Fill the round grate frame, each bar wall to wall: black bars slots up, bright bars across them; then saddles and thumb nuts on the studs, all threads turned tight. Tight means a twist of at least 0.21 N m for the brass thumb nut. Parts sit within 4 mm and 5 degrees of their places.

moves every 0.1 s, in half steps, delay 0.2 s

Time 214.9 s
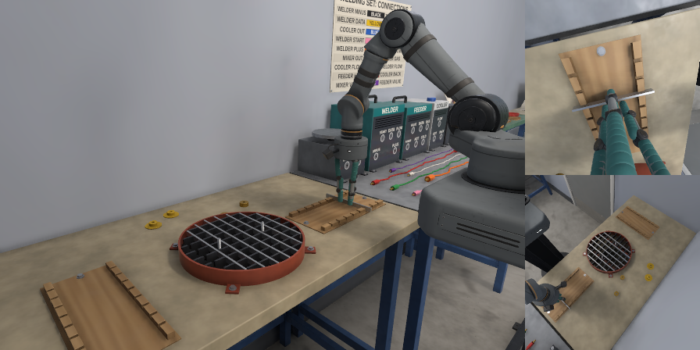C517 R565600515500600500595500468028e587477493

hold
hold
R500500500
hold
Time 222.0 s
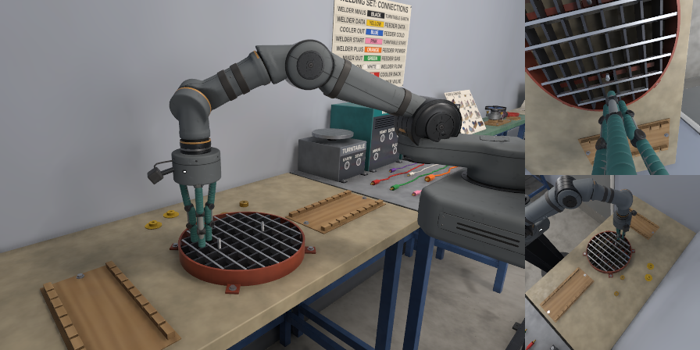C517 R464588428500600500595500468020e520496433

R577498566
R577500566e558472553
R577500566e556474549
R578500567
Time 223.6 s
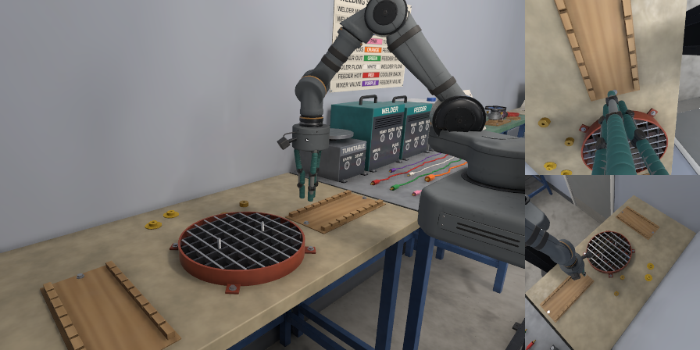C517 R532586487499600500595500468020e570470473

R517500512
R504500505
hold
hold
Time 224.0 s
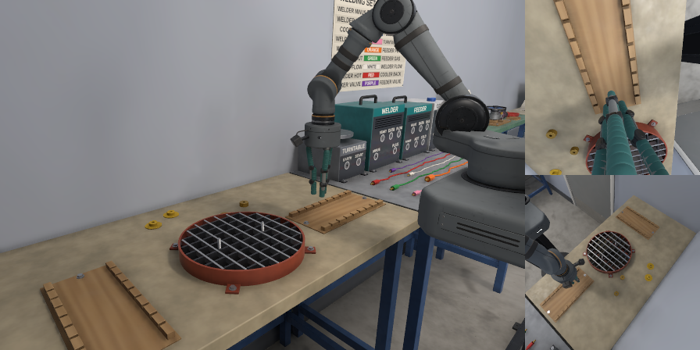C517 R539586494500600500595500468020e576469476

hold
B500505500
B500514500
B500524500
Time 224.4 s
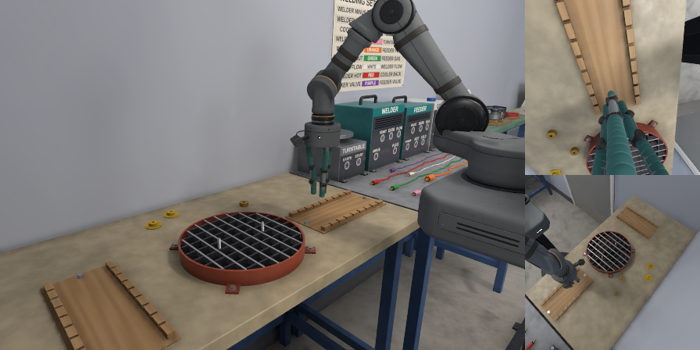C517 R539586494500600500595500468020e576469476

B500533500
B500542500
B500549501
B500556501
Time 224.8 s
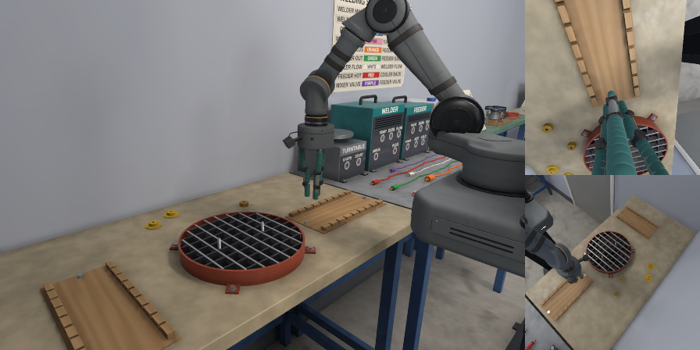C517 R532586488500600500595500468020e568469470

B500560500
B500564500
B500566500
B500567501
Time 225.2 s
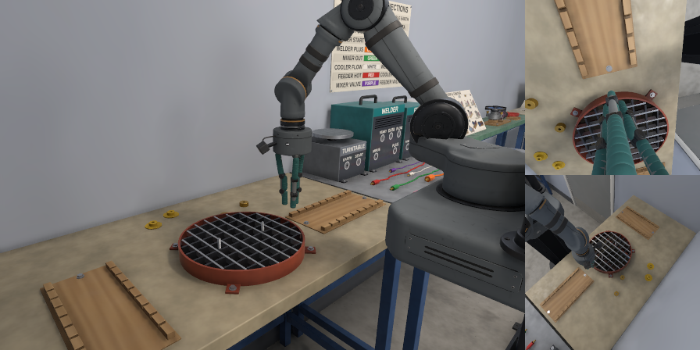C517 R514586472500600500595500468020e550469454

B500567501
B500564500
B500560500
B500555500
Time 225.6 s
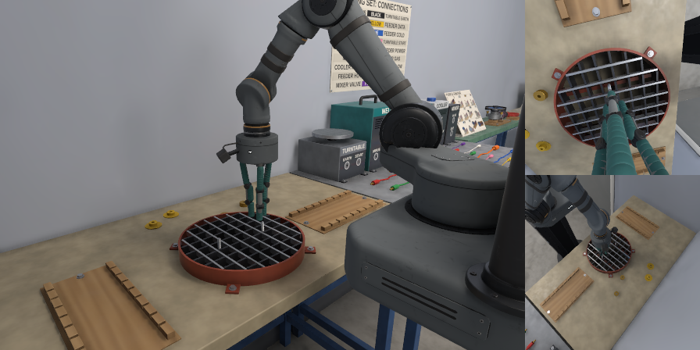C517 R491586452500600500595500469020e528469434

B500550500
B500542500
B501534501
B501525501
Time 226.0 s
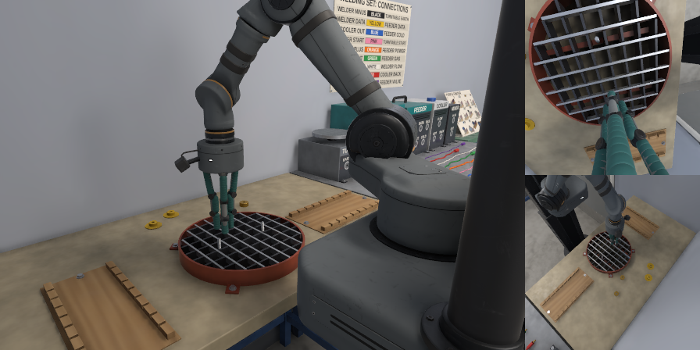C517 R472586435500600500595500468020e509469418

B499515500
B499506500
hold
hold
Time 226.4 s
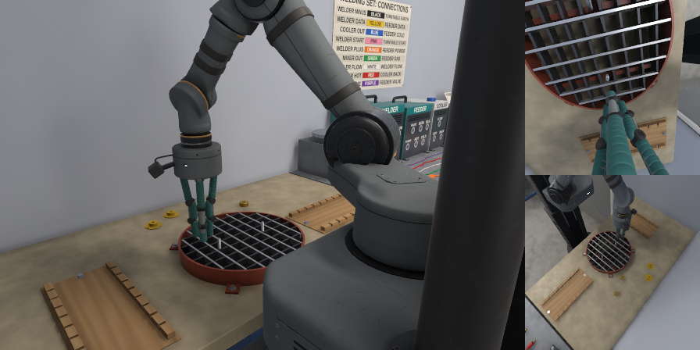C517 R463586427500600500595500469020e500469410

hold
hold
hold
hold
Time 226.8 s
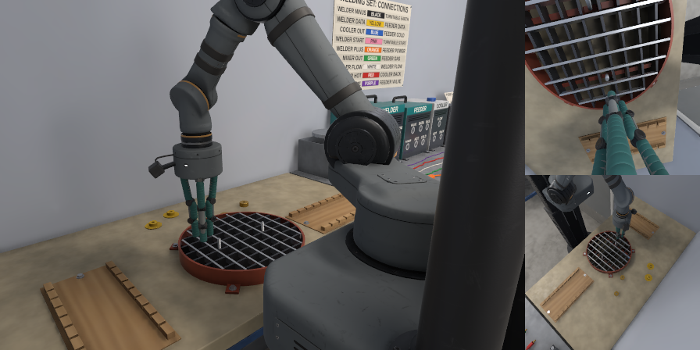C517 R463586428500600500595500469020e500469410

hold
R484500518502484499517
R469500537504468500500
R456502552504456500500
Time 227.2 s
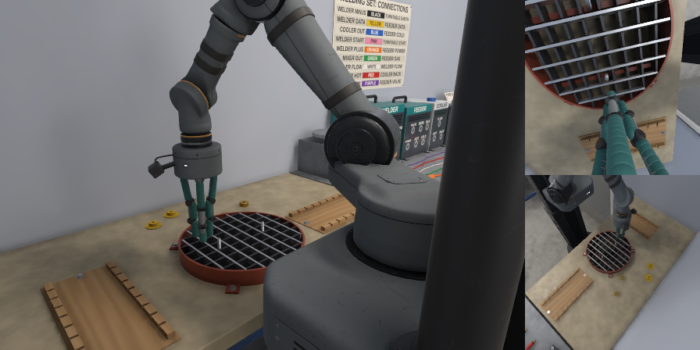C517 R463586427500600500595500469020e500469410

R450502559504448500500
R447500562507446501500
R447500562507446501500
R447500562507446501500
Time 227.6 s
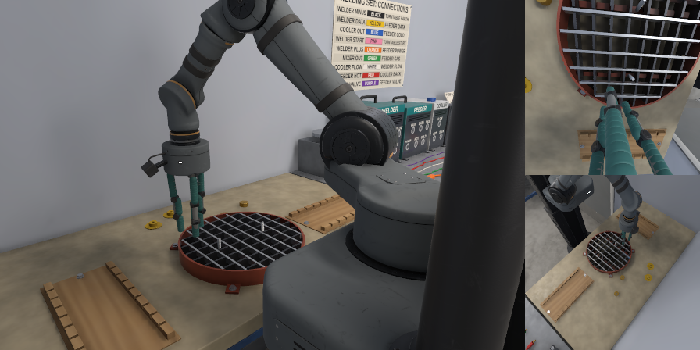C517 R454586438500600503600500500037e494474414

R446500560507446501500
R447500562507446501500
R446500560507446501500
R447500562507446501500
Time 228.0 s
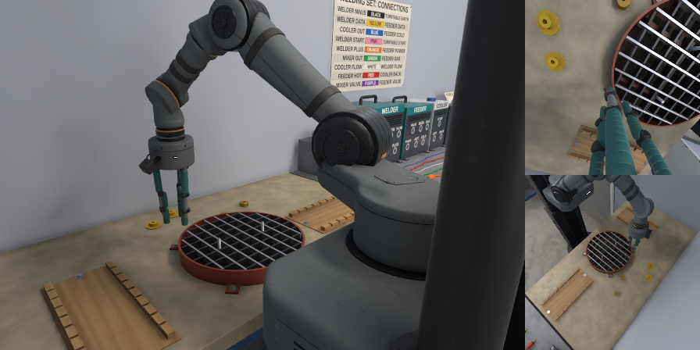C517 R442586452498600507591499541037e486481420

R447500562507446501500
R447500562507446501500
R446502560508446503500
R452514553507450501500
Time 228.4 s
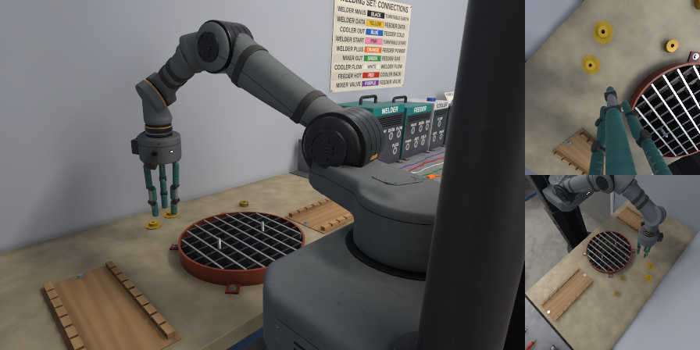C517 R432586463495599509571497570037e479491426

R459526545505460502500
R472534531504476503500
R486532518
R493518508
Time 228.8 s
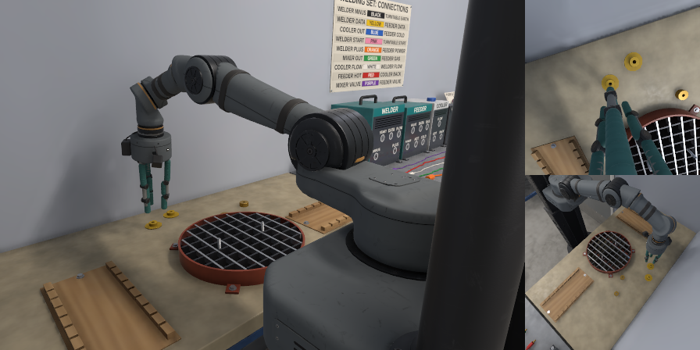C517 R421589476491599510536494593037e471506431

hold
hold
hold
hold
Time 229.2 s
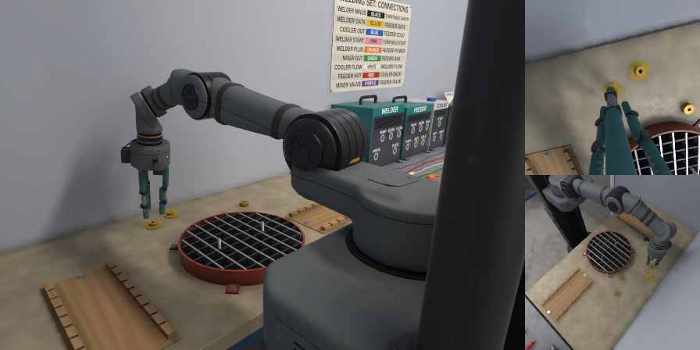C517 R419593479489599510533494594037e470512432

hold
hold
R500518504502500499500
R499534512
R496536511503500501500
